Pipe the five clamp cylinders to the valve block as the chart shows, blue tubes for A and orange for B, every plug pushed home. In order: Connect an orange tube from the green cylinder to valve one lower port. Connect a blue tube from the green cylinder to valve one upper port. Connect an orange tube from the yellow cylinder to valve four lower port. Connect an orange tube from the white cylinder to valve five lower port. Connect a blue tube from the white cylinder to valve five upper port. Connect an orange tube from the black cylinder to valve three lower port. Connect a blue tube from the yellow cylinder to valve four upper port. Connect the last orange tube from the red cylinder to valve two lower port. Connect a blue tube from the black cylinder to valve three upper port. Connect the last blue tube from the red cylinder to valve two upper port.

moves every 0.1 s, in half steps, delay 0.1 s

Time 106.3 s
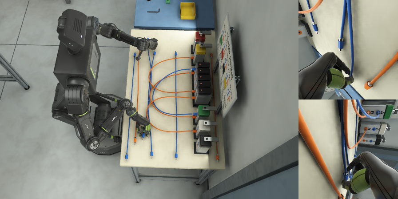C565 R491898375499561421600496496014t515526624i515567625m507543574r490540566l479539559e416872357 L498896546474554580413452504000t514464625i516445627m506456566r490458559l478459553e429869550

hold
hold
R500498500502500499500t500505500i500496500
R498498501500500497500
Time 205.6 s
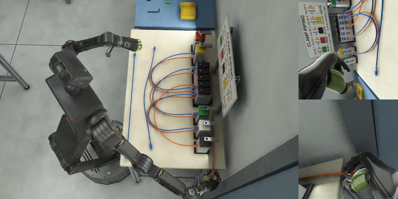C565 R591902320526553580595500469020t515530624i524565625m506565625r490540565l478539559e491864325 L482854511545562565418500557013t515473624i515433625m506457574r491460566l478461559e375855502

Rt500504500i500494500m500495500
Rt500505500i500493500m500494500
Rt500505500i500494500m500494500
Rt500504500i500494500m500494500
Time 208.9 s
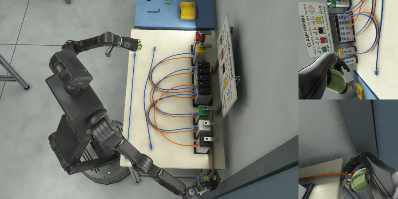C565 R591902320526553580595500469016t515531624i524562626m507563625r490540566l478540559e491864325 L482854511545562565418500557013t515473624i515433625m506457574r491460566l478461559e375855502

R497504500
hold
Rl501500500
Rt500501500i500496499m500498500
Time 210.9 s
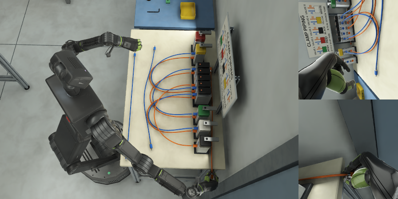C565 R591903320526553580595500469000t515539624i524549625m506548625r491540562l479539555e491864324 L482854511545562565418500557013t515473624i515433625m506457574r491460566l478461559e375855502

Rl500500498
Rt501514495i498493497m500496497r500500497l500500498
Rr500501497l500501498
hold
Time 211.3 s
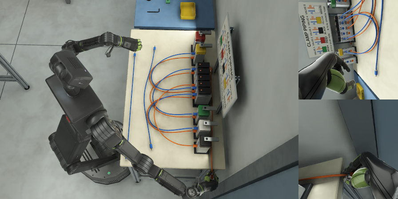C565 R591903320526553580595500469000t515538625i524548625m506548624r490540559l479540553e492864324 L482854511545562565418500557013t515473624i515433625m506457574r491460566l478461559e375855502

Rt501513496i498494498m500496499l500501499
R497494500r500501499l500501499
R497488500499500498500
R497480500496500498500r500501499l500501499
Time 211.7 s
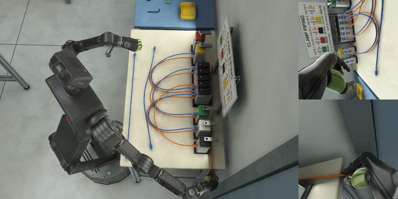C565 R591903320526553580595500469000t515539624i524549625m506548625r490541557l478541552e491864324 L482854511545562565418500557013t515473624i515433625m506457574r491460566l478461559e375855502

R499474498492502497500t501514495m499496497r499501499
R499462496489502493500
R499450496488502492500i498493497m499495497r500501499
R498440494485500489500t501514495
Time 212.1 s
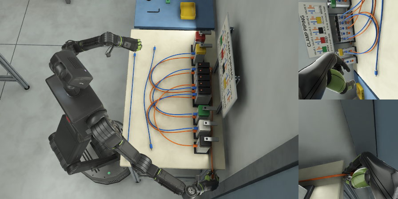C565 R592898319528557577595496468000t515539624i524549625m506548624r490542556l478542551e489866325 L482854511545562565418500557013t515473624i515433625m506457574r491460566l478461559e375855502

R499430493483498483500r500501500
R501420489480496480500m500496498
R501416489480494477500t501514496i498494498
R500412487479492476500
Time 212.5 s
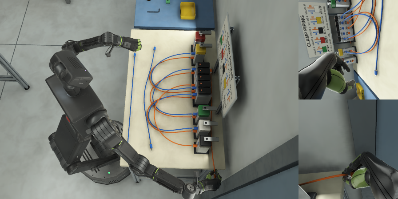C565 R592882317535564568593479471000t515538624i524548625m506547624r490543556l478542551e486867324 L482854511545562565418500557013t515473624i515433625m506457574r491460566l478461559e375855502

R500410487478492471500
R498408486478490471500
R498406486481490474500
R500406484482492479500
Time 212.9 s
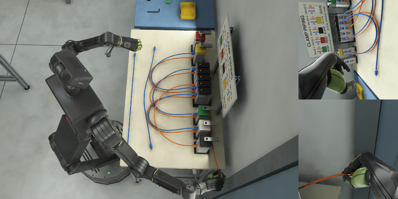C565 R593866314543567561589459481000t515539625i524549625m506548625r490543556l478542551e486866321 L482854511545562565418500557013t515473624i515433625m506457574r491460566l478461559e375855502

R500404484483494480500t501515495i497492497m499495497e521474482
R498404486484494485500
R498404486487494490500
R498400483490494495500
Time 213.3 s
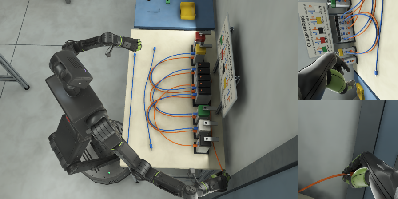C565 R593844310550568553583444493000t515539625i524549625m505547625r490543556l478542551e491858314 L482854511545561565418500557013t515473624i515433625m506457574r491460566l478461559e375855502

R497398481492496497500t501516494m500494497
R497400481492498497500
R498400483493498498500i498491497
R498398483493498498500t501516494
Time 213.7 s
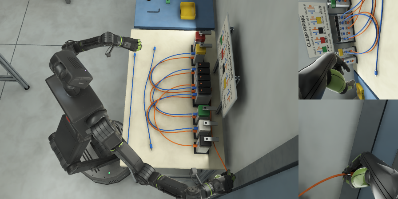C565 R594825306550570550581442499000t515540625i523549625m506547625r490543556l478542551e495849308 L482854511545562565418500557013t515473624i515433625m506457574r491460566l478461559e375855502

R498400483492498499500t501517494
R496400483492498499500
R496398483493498498500t500513495i497493497m500495497
R491400484493498495500
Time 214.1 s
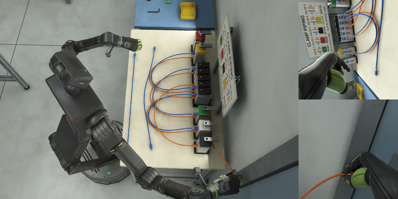C565 R594804302550573547581442504000t516540624i525549625m506547625r490543556l478542551e500833301 L482854511545561565418500557013t515473624i515433625m506457574r491460566l478461559e375855502

R489400484495498494500
R484400485495498494500t500512496m499495498
R483400486496500493500i497494498m499496498
R478402487498500491500i497493498m499495498
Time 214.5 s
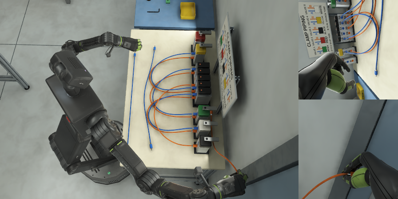C565 R592783298551574544579440508000t516540624i525549625m506548625r490543556l478542551e500815294 L482854511545561565418500557013t515473624i515433625m506457574r491460566l478461559e375855502

R475402487501498492500t500510497i497494498m500496498
R475402487501498492500t500509497i498495498m500497498
R475402487499500490500t500510497i498494498m500496498
R474404488498500489500t501512496i498493497
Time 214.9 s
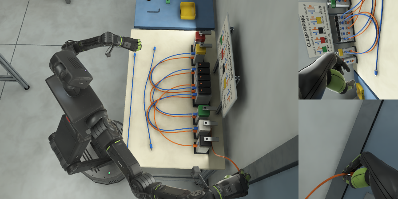C565 R588762295555571544576436509000t515539624i524549625m506548625r490543556l478542551e493796288 L482854511545561565418500557013t515473624i515433625m506457574r491460566l478461559e375855502

R472408489498500489500t501514495i497492497m499495497
R470410489497500490500t501516495m499494497
R466414487495502488500t501517493i496491496m499493496
R463418487494504484500t501518493
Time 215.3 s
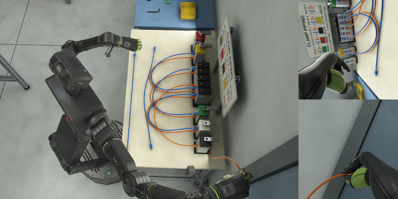C565 R583743292560568543571430511000t515539624i524548625m506548625r490543556l478542551e487778289 L482854511545561565418500557013t515473624i515433625m506457574r491460566l478461559e375855502

R460424487493506482500
R457426487490506482500m500493496
R457428487490506482500
R458434488490506482500
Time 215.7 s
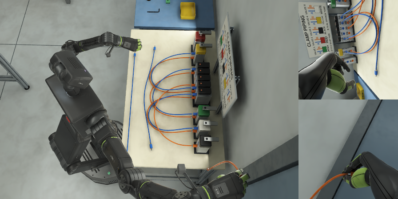C565 R575726289569562537562423513000t516541624i524549625m506547625r490543556l478542551e484770290 L482854511545561565418500557013t515473624i515433625m506457574r491460566l478461559e375855502

R460440490491506484500
R467450492493506485500
R474458494494506490500
R480470496496504493500
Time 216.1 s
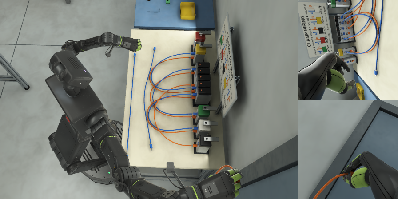C565 R568713286578555530553417516000t516540624i524549625m507547625r490543556l478542551e480766291 L482854511545561565418500557013t515473624i515433625m506457574r491460566l478461559e375855502

R486478499498502494500
R493488501
hold
hold
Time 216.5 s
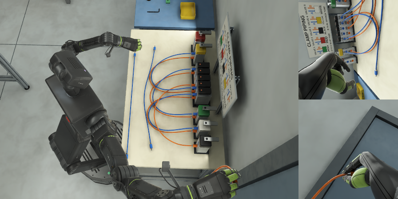C565 R565709285581552527550415517000t516540624i524549625m507547625r490543556l478542551e478764292 L482854511545561565418500557013t515473624i515433625m506457574r491460566l478461559e375855502

hold
hold
hold
hold
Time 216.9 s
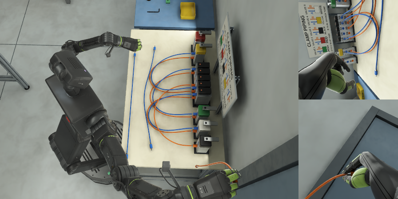C565 R565709285581552527550415516000t516540624i524549625m507547625r490543556l478542551e478764292 L482854511545561565418500557013t515473624i515433625m506457574r491460566l478461559e375855502

hold
R497498503
B500501500
B501505496
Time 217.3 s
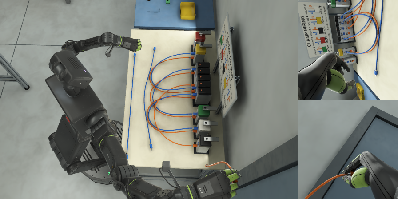C565 R565709285581552527550415516000t516540624i524549625m507547625r490543556l478542551e478764291 L482854511545561565418500557013t515473624i515433625m506457574r491460566l478461559e375855502

B504512489
B506521482
B508530475
B511538469
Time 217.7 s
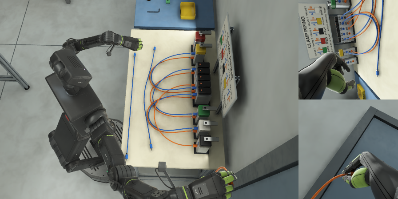C565 R559709284582553524551415514000t516541624i524549625m507547625r490543556l478542551e470764296 L484854513547561563420500560013t515473624i515433625m506457574r491460566l478461559e377855512

B514545462
R498498507 B515550457
B517555453
B519560449
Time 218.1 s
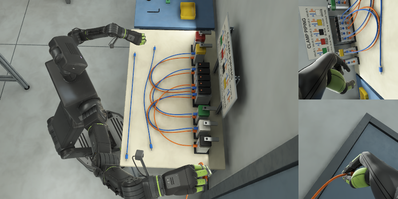C565 R541708288584552515551415510000t516541624i524549625m507547625r490543556l478542551e457764306 L490854523553561558426500568013t515473624i515433625m506457574r491460566l478461559e383855529

B520563446
B521566444
B521567444
B521567443
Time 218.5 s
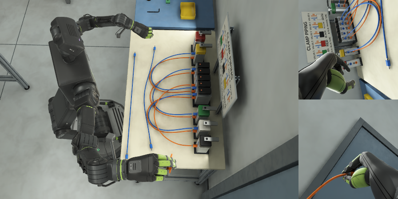C565 R515709295585552502552415501000t516541624i524549625m507547625r490543556l478542551e435764327 L503854535562561549438500579013t515473624i515433625m506457574r491460566l478461559e398855558

B521566443
B520563445
B519560449
B518556453
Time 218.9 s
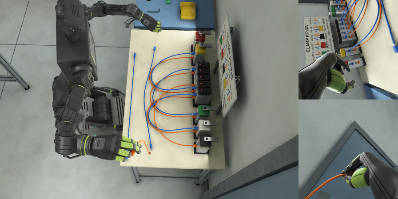C565 R486709309584552485552415491000t516541624i524549625m507547625r490543556l478542551e411764358 L519854547570561536454500589013t515473624i515433625m506457574r491460566l478461559e424855592

B516551457
B514546461
B511539467
B509531473
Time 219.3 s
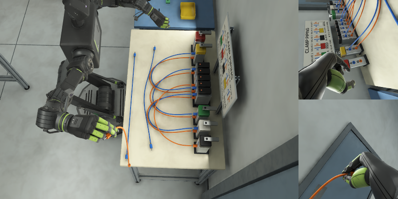C565 R470709322581552475550415485000t516541624i524549625m507547625r490543556l478542551e401764378 L532854553574562527466500594013t515473624i515433625m506457574r491460566l478461559e442855609

R496500495500500500500 B506523480
B504515488
B502506495
hold
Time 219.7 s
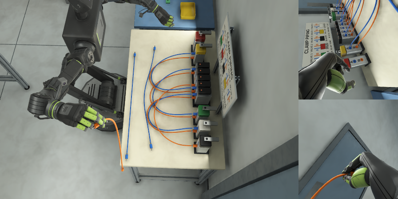C565 R463708327580552471549415482000t516541624i524549625m507547625r490543556l478542551e398764385 L537854555575562523471500596013t515473624i515433625m506457574r491460566l478461559e448855614

hold
R497500497
hold
hold
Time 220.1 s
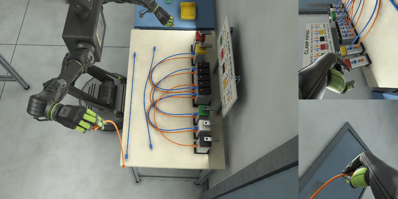C565 R462709325580553471549415482000t516541624i524549625m507547625r490543556l478542551e398764385 L537854554576561523471500596013t515473624i515433625m506457574r491460566l478461559e448855614

hold
hold
hold
hold
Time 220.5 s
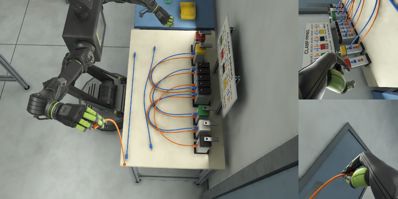C565 R463709326580552471549415482000t516541624i524549625m507547625r490543556l478542551e398764385 L537854555575561523471500596013t515473624i515433625m506457574r491460566l478461559e448855614

hold
R501496510
R502496517502498499500
R504496523502496496500
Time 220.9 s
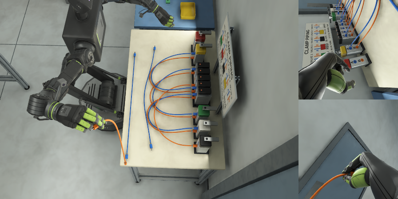C565 R463709327580553471549415482000t516541624i524549625m507547625r490543556l478542551e398765385 L537854555576561523471500596013t515473624i515433625m506457574r491460566l478461559e448855614

R508498530502494496500
R511498538503492495500
R514498544505490493500
R516498552505488493500
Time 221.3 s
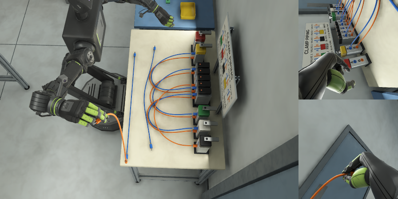C565 R465709332583551475547414482000t516541624i524549625m507547625r490543556l478542551e396768383 L537854555575561523471500596013t515473624i515433625m506457574r491460566l478461559e448855614

R518498561506488492500
R521498571507486489500
R524498577508484488500
R527498584508482488500
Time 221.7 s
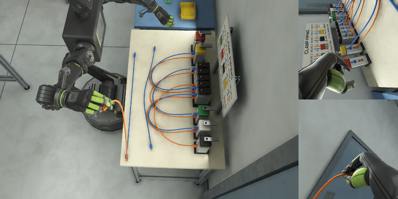C565 R470709347588545486543411483000t516541624i524549625m507547625r490543556l478542551e396778379 L537854555575561523471500596013t515473624i515433625m506457574r491460566l478461559e448855614

R530500590510480487500
R532500596510478487500
R533500600510478487500
R533500603511478485500
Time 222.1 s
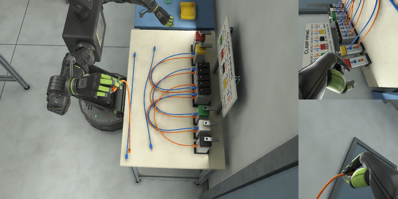C565 R476709364593538500537409482000t516541624i524549625m507548625r490543556l478542551e398783377 L537854555575561523471500596013t515473624i515433625m506457574r491460566l478461559e448855614

R530500603511478485500
R529500602509478489500
R529500602509478489500
R526500604508480491500
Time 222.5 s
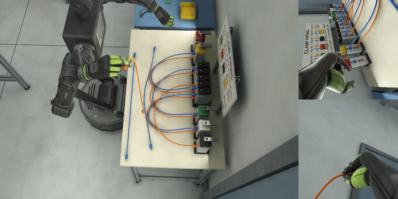C565 R483709386594528517531407480000t516541624i524549625m507548625r490543556l478542551e401788375 L538854555575561523471500596013t515473624i515433625m506457574r491460566l478461559e448855614

R522500605506480492500
R517500606505480493500
R516500605505480496500
R513500605503480500500
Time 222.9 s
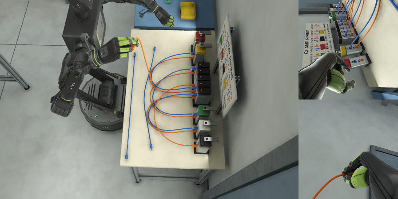C565 R489709409593521531528406480000t516541624i524549625m507548625r490543556l478542551e400784376 L538854555575561523471500596013t515473624i515433625m506457574r491460566l478461559e448855614

R512500606501480502500
R507500607501482502500
R504500607500482503500
R502500607498482504500
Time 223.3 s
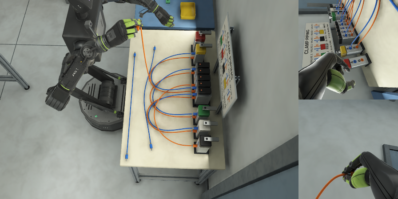C565 R492710432587521544532407482000t516541624i524549625m507548625r490543556l478542551e398773380 L538854555575561523471500596013t515473624i515433625m506457574r491460566l478461559e448855614

R499500606498482507500
R499500606497484508500
R499500606497484508500
R499498606497484508500
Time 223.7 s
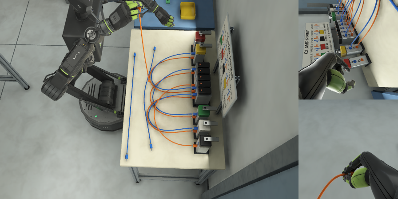C565 R492710455580526554538408489000t516541624i524549625m507548625r490543556l478542551e398760387 L538854555575561523471500596013t515473624i515433625m506457574r491460566l478461559e448855614

R498498605497484508500
R498500602497484508500
R498500596497484508500
R497498589498486507500
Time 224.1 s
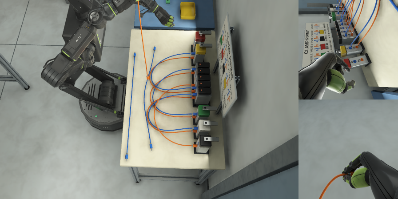C565 R492711481570534563545411497000t516541624i524549625m507548625r490543556l478542551e403745400 L538854555575562523471500596013t515473624i515433625m506457574r491460566l478461559e448855614

R496498582497486505500e534468534
R499500572497488505500e546478523
R498498562498490504500e551484517
R497498552500492503500e540486519
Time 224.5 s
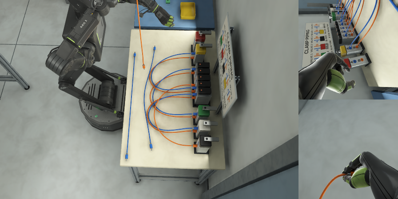C565 R492711497563538568549413503000t516541624i524549625m507548625r490543556l478542551e409740405 L538854555575561523471500596013t515473624i515433625m506457574r491460566l478461559e448855614

R498498544500492503500e533488520
R497498537500494503500e533494514 L497498500
R496496529500494503500e526494512
R497498521e519496510
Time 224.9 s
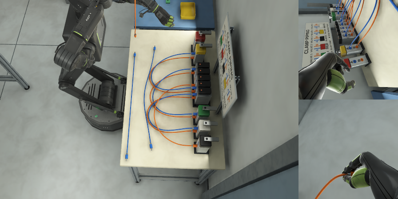C565 R492711508558540571551414507000t516541624i524549625m507548625r490543556l478542551e417737409 L538854555575562523471500596013t515473624i515433625m506457574r491460566l478461559e448855614

R496498514500498500500e515498505
R497498505e510500502
hold
hold
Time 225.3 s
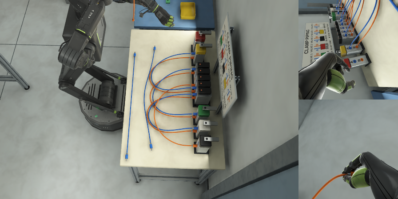C565 R492711512556541572552415508000t516541624i524549625m507548625r490543556l478542551e420737410 L538854555575562523471500596013t515473624i515433625m506457574r491460566l478461559e448855614

hold
hold
R496498495
R493498492
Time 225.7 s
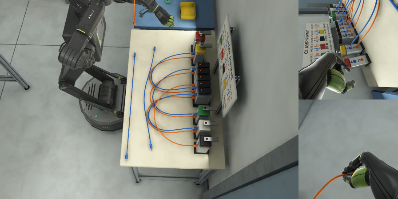C565 R492711512556541572552415508000t516541624i524549625m507548625r490543556l478542551e420737410 L538854555575562523471500596013t515473624i515433625m506457574r491460566l478461559e448855614

hold
R496498495
hold
hold
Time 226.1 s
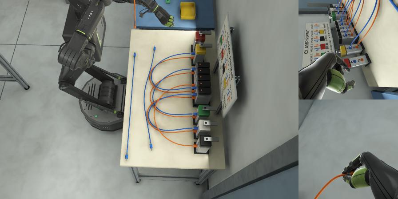C565 R492711511556541572552415508000t516541624i524549625m507548625r490543556l478542551e420737410 L538854555575562523471500596013t515473624i515433625m506457574r491460566l478461559e448855614

hold
hold
hold
hold
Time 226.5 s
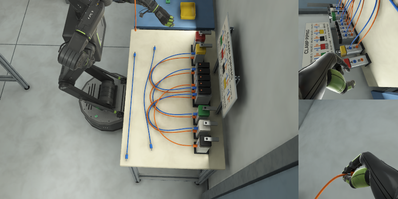C565 R492711511556541572552415508000t516541624i524549625m507548625r490543556l478542551e420737410 L538854555575562523471500596013t515473624i515433625m506457574r491460566l478461559e448855614

hold
hold
hold
hold
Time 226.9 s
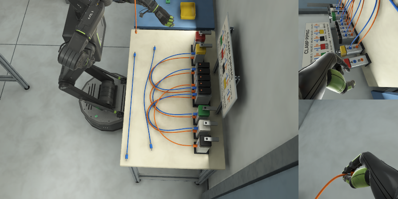C565 R492711511556541572552415508000t516541624i524549625m507548625r490543556l478542551e420737410 L538854555575562523471500596013t515473624i515433625m506457574r491460566l478461559e448855614

hold
hold
hold
hold
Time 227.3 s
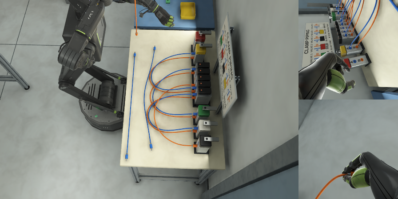C565 R492711511556541572552415508000t516541624i524549625m507548625r490543556l478542551e420737410 L538854555575562523471500596013t515473624i515433625m506457574r491460566l478461559e448855614

hold
hold
hold
hold
